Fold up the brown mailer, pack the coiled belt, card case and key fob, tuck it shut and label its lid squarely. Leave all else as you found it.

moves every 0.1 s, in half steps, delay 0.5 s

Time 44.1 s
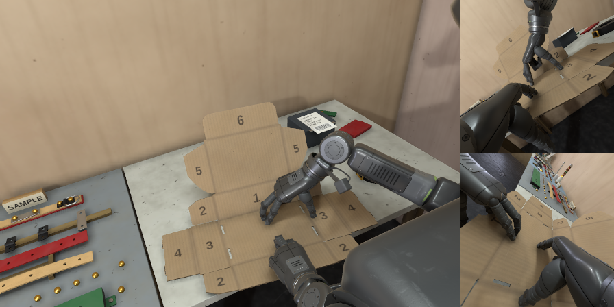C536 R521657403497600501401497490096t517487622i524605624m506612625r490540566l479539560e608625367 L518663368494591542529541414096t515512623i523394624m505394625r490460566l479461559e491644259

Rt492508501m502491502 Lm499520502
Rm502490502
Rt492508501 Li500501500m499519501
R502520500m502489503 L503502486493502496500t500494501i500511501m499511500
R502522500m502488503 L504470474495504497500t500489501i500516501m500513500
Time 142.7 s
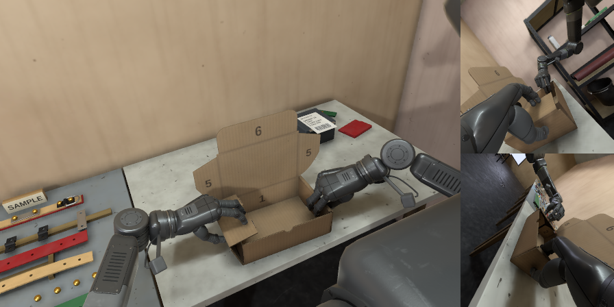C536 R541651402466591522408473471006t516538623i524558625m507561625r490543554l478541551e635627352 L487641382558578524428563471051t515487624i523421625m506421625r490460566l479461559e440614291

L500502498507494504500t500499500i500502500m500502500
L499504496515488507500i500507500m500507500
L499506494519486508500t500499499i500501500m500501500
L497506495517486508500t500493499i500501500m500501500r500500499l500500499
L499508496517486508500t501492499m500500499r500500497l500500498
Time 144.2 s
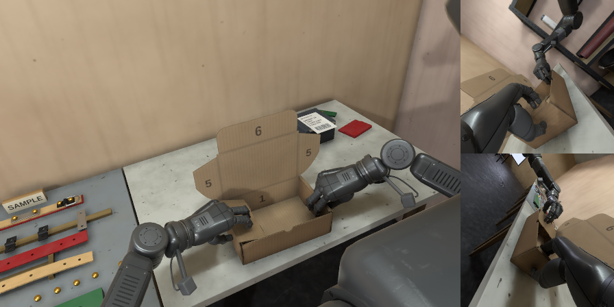C536 R541651402466591522408473471006t516538623i524558625m506561625r490543554l478541551e635627352 L488645382538579548423556469036t515477623i524426625m506427625r490460562l479460556e439617279

L508530500492502508500t501497500i500502500
L510532502491502512500t501497500i500502500m500503500
R500512500 L512532503488502516500t501497500
L514532501486502519500t501497500i500502500
Rm500494498 L516534501486502519500t501495499i500503499m500503499
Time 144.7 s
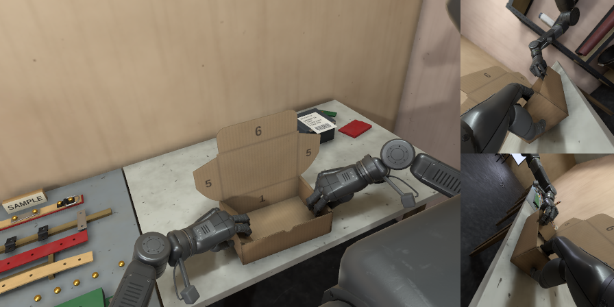C536 R541651402466591522408473471006t516538623i524558625m506561625r490543554l478541551e635627352 L488650382537579550423556469029t514473623i523430625m506429624r490458561l478460555e441618278

L518534502486502517500t500494499i500504499m500504499r499500500l500499499
Rt501509497m500496498 L514536501484502517500t500497500i500502500m500502500r499499499l500499498
Rt501509498 Lt500499500
Lt499500500i500499501m500499501r500500503l501500500
Lt499501500i500498500r500501504l501501502
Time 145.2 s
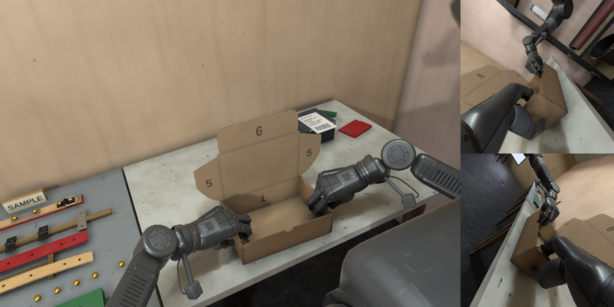C536 R541651402466591522408473471006t516537623i524558625m506560625r490543554l478541551e635627352 L488650383527584547417545467024t515471623i523433625m506432624r491458559l478460555e438615280

Lm500499500r500502505l501501503
Lt500501500m500499500r500502505
L507528497t501498500i500501500m499500500r500501505l500501502
L500516498495502497500t501493499i500503500m500503500r500500503l500500501
L498514498t502487497i500506499m500506498r499499501l500500499
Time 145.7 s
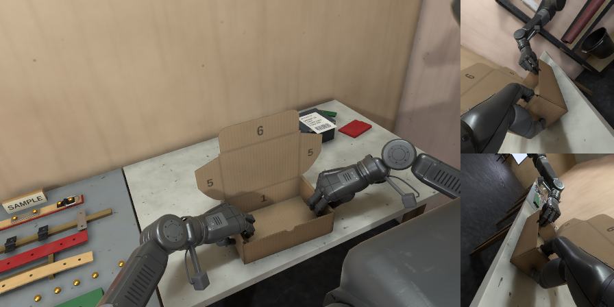C536 R541651402466591523408473471006t516537624i523557625m506559625r490543554l478541551e635627352 L489650383517588544413535464022t516471624i523435625m506434624r490457556l478459553e436612284

L500514500497502497500t502487497r499499498l501499498
Lt502487496i500506498m500506498
Lt502487496i500504499m500504499r500499498l501499498
R500500502500500500500 L500500502500500500500r500499498l500499498
Li499501500r500499498
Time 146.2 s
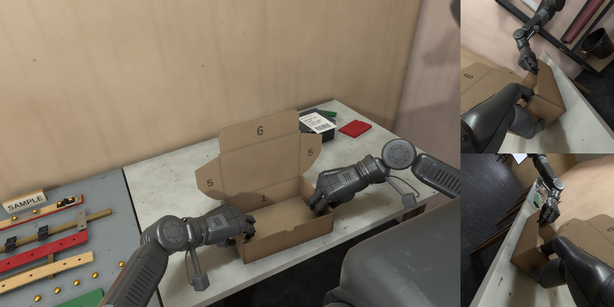C536 R541651402466591523408473471006t516537624i523557625m506559625r490543554l478541551e635627352 L489651383518588543413535464022t514471624i523434625m506434625r490459560l478460556e436612283

Lt502486496i499502500l500500498
Lm500502500l500500498
Lt501486496i500502500r500501498
Rt501509497m500495498
R498504498t502512495i499495498m499493497 L500502498497500495500t501486496i500502500m500502500
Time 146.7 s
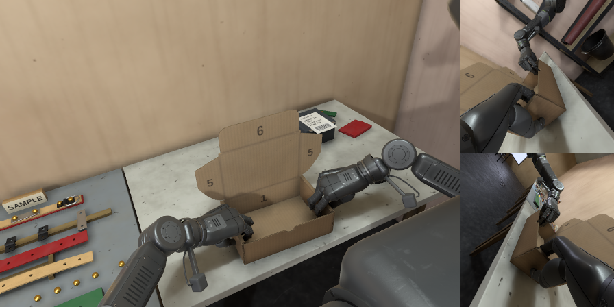C536 R541651402466591523408473471006t516537624i523557625m506559625r490543554l478541551e636627352 L488651383519588543413536465014t514468623i523441623m506439623r490457559l479459553e436612283

R497508495498498498500t502513495 L497504495495500493500t501485496m500503500
R497510495i499494498 L495504495496500491500i500503499m499503499
L495506495m499504499
L495506497499500496500t501485495i500504499
L493508496499500496500m500505498
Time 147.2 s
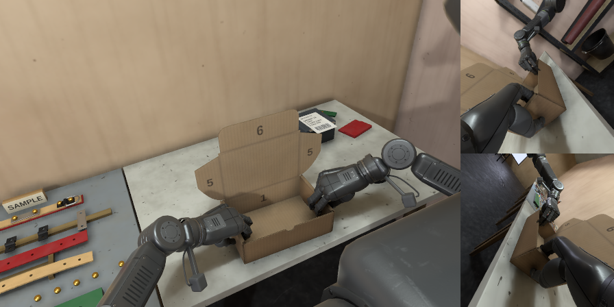C536 R541651402466591523408473471006t516537624i523557625m506559625r490543555l478541551e636627352 L488651383519588544413536465011t515467623i523442624m506440624r490456557l478459551e436612282

L492508498
L492510498i499506498m500507497
L495512497
L497516497498500502500t501488496
L498518498497500503500
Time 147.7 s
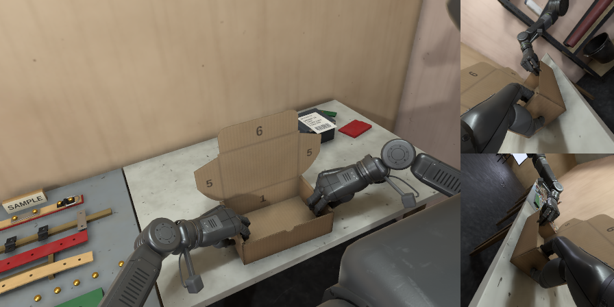C536 R541651402466591523408473471005t516537623i523557625m506559625r490543555l478541551e635627352 L487651382523587543415539465010t515466624i523442624m506440625r490456557l478459551e436613281

L498522498495500505500
L499524496493502505500
L499528496493502505500t502488496i499504499
L501532496492500507500
L501532496490500510500
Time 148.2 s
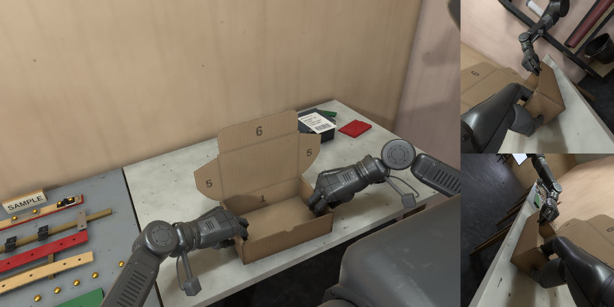C536 R541651402466591523408473470005t516538623i523557625m506559625r490543555l478541551e635627352 L487651382524587544416541465007t515463623i523443624m506440625r490456557l478459551e437613281

L503534497487502514500
L503536497486502517500
L505540497486502519500
L505542497484502519500
L505542495484502515500
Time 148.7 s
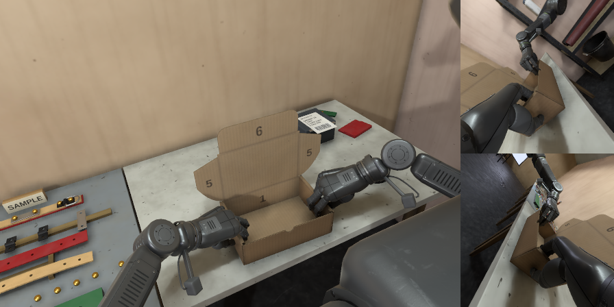C536 R541651402466591523408473470005t516538623i523557625m506559625r490543555l478541551e635627352 L487651382521588544414538465007t515462623i523442625m506440625r490456557l478459551e436613281

hold
hold
hold
R498508500 L503534495491502502500
R496506499t501512496i499495499m500494498 L505526497492502498500t500491497
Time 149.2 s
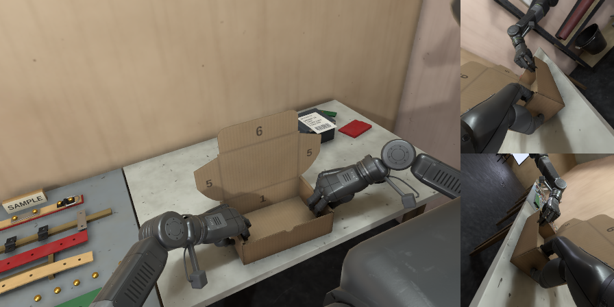C536 R541651402466591523408473471005t516538623i523557625m506559625r490543555l478541551e635627352 L486651382510591540410525464006t516461623i523442625m507440625r491457554l478459551e435609284

R494506499t501511497i499496499 L505516497495502497500t500492497i499505498
R492504500498498498500t501510497 L504510501495502495500m499506498
R488502510498496498500 L498506510t500492497i499504499
R481502522i500497499m500496499 L489504522496500499500i500503499m500504498
R474502533 L485504532498498500500t501490497m500505498
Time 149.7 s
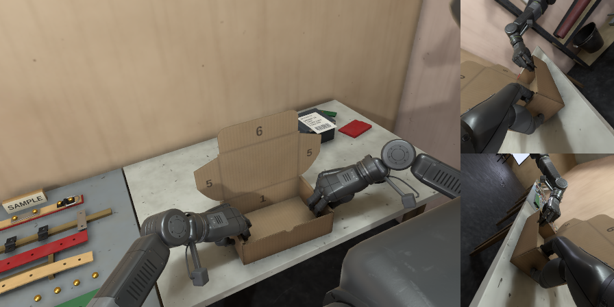C536 R541651401466591523408473471005t516537623i523557625m506559625r490543555l478541551e635627352 L486651382508592539410524463006t516461623i523442625m507440625r491457554l478459551e434609285

R473502539498496498500 L482504537m500504499
R473502541t501510496 L482504537496498501500e507494534
R473502541500496500500 L482504537496498501500e507492534
R471502541 L480504537498496502500
R473502541498496500500t501512496i499498499 L482504537
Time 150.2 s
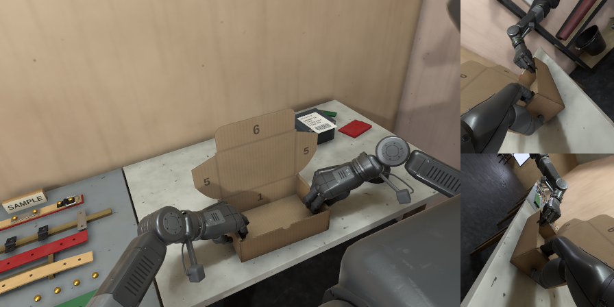C536 R538651404467592522408474469006t515537624i523556625m506558625r490543555l478541551e633627354 L485651385512592538411527463007t515464623i523443624m506441625r490457555l478459551e435610286

R473502541 L482504537498498500500
R473502541500496500500 L481504539498498500500
R473502539t502511497 L480504537
R473500539500496500500 L482504537498498502500
R473500541 L482502537498496500500
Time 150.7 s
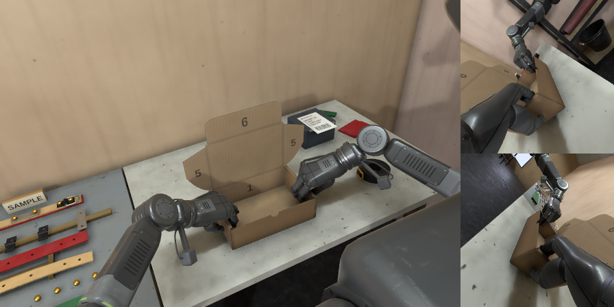C536 R532651415466592521409474467006t515536623i524556625m506558625r490543555l478541551e623625362 L479651394510592539412526460007t515463624i524443624m506441625r490457555l478459551e437609293

R473500539 L482502535
R483500523500498500500 L491502523t502489497m500505498
L498502508
R496500499 L504502501498500502500
hold
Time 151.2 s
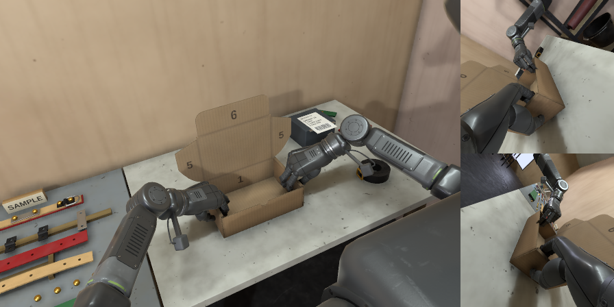C536 R526651426466592520410474464006t515536624i523556625m506558625r490543555l478541551e613621369 L474651403509592539413527458007t515463624i524443624m506441625r490457555l478459551e440609300

hold
R495498497502500490500t501505498i500499499m500499499 L504500499494500509500t501494498i499501500m500502499
R493494496506500483500t499500500i500500501m500499500 L506498499491500514500t499500500i500501500m500501500
R495494497505500487500t500499500i500501500m500501500 L504498501491500512500t500501500i500499500m500499500
Rt500499500i500502500m500502500 Lt500501500i500498500m500498500
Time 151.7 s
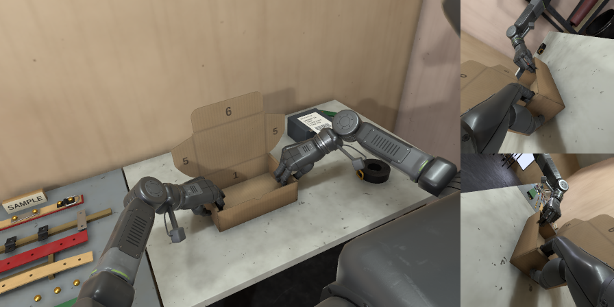C536 R523651430465592519411474463006t516536624i523556625m506558625r490543555l478541551e607618373 L471651407509592539414526457006t515463624i524443624m507442625r490457555l478459551e442608304

Rt500499500i500503500m500503500 L502496498t500501500i500497500m500497500
Rt500499499i500504500m500504500 Lt500502500i500496500m500496500
Rt500492499i500509500m500509500r500498504l500500502 Lt501509499i500491500m500492500r500502503l500501503
Rt500485499i500514500m500514500r500499503l500499503 Lt501517499i500485501m500487500r500501504
Rt500487501i501513501m500512500r500498507l501498506 Lt500514500m500488500r500502507l501502506
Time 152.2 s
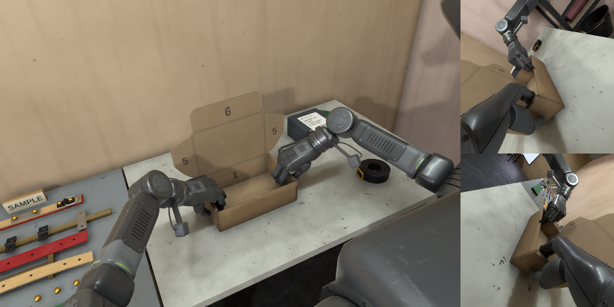C536 R523651430473594522409482463009t515533624i523557625m506558625r490543555l478541551e606617374 L471651407502594534412518456009t515466624i524442625m507441625r490457556l478459551e441606306

Rt500493501r500499504 Lt500508500l501501504
Rl500500503 Lm499497500r500500504l501500502
Ri500501500r500500502l500500502 L502498498r500500502l500500502
Rr500500502 L505498497r500500503
Rr500500502 Ll500501502
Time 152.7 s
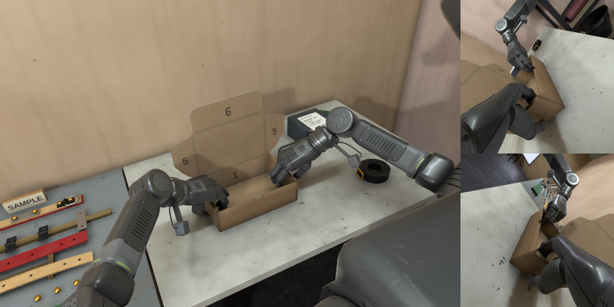C536 R522651430473594522409482463032t515522624i523569625m506571625r490542558l478541553e606617374 L472651407502594534412518456033t515478624i524430625m507430625r490458559l478460553e441605306

Rr500500502l501500501 Lr500501503l501500502
Lr500501503
hold
R500480498t500495500i500506500m500505500r500499501 L500482500t500506500i500494500m500494500
R500450498t500489500i500511500m500511500 L500452500t500511500i500488500m500488500
